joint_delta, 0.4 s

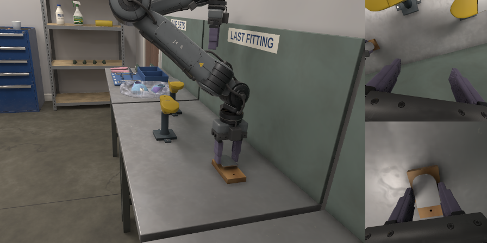R joints 18 5 -21 43 -20 -56 99, 443 -186 828, 0 0 -100, 90 44 0, 47. L joints -7 1 -19 119 -4 -113 23, 354 122 1133, 0 0 -100, 0 100 0, 94. Torso joints 728. Base. Camera 426 -983 1243, -15 92 -36, 98 17 5

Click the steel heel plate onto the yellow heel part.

R492512490533471485537490 L500500500500500501500500 B500500500
